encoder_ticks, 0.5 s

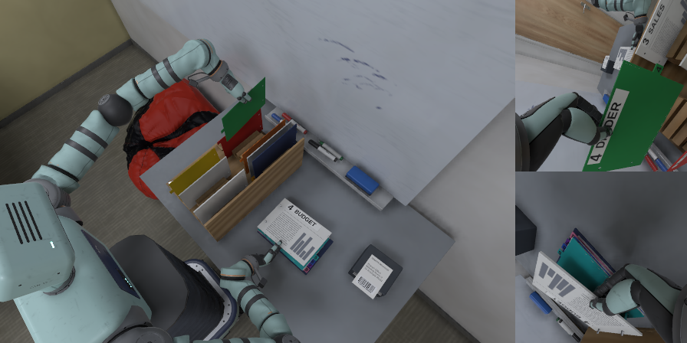R joints 56 52 -97 116 11 -91 -43, 478 -193 821, 99 3 11, 11 -4 -99, 0, tips 12 32 105, 18 42 105, 3 45 105. L joints 89 43 -52 48 130 -85 -54, 684 166 1092, 41 0 -91, 1 100 0, 0, tips 13 -33 104, 16 -43 105, 4 -43 105. Torso joints 253. Base. Camera 308 -381 1872, 26 37 -89, 73 -68 -8
2681,2641,947,3366,2169,1018,1564,0,12,32,105,18,42,105,3,45,105,3058,2537,1461,2589,3522,1083,1434,0,13,-33,104,16,-43,105,4,-43,105,253,0,0,2048

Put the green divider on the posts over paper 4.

2679,2639,946,3358,2162,1024,1566,0,18,64,88,15,20,93,4,39,102,3058,2537,1461,2589,3522,1083,1433,0,13,-48,98,16,-34,100,4,-38,102,253,0,0,2048
